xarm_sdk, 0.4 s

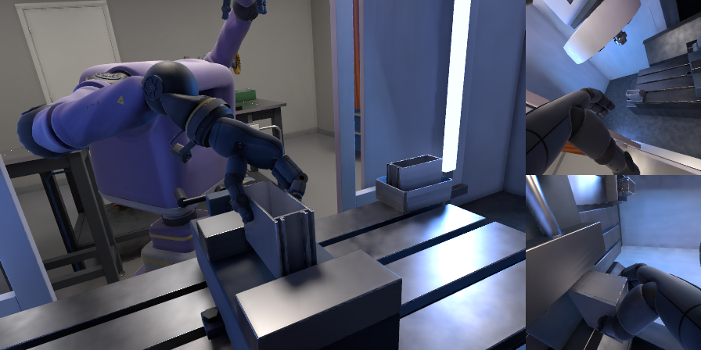R 639 -580 169, 39 -60 -70, 77 63 -11, 39, tips 17 15 105, 26 69 106, 7 69 106. L 406 -79 460, 0 0 -100, -100 0 0, 83, tips 17 11 104, 26 -92 107, 7 -92 107. Camera 786 -907 336, -39 86 -33, 92 38 -11
right.set_servo_cartesian([639.2, -580.3, 168.9, -171.0, 44.8, 135.9])
right.set_gripper_position(396)
right.move_thumb(16.9, 14.5, 105.5)
right.move_index(26.3, 68.6, 106.5)
right.move_middle(7.2, 68.6, 106.5)
left.set_servo_cartesian([406.4, -79.1, 459.7, 179.9, 0.1, -90.0])
left.set_gripper_position(850)
left.move_thumb(16.7, 10.8, 104.2)
left.move_index(26.3, -91.8, 106.6)
left.move_middle(7.2, -91.8, 106.6)

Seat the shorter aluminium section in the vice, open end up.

right.set_servo_cartesian([638.9, -580.1, 143.0, -171.1, 45.0, 135.9])
right.set_gripper_position(245)
right.move_thumb(19.1, 42.6, 97.4)
right.move_index(26.3, 45.4, 98.8)
right.move_middle(7.2, 55.2, 103.7)
left.set_servo_cartesian([406.3, -79.2, 459.7, 180.0, 0.1, -89.9])
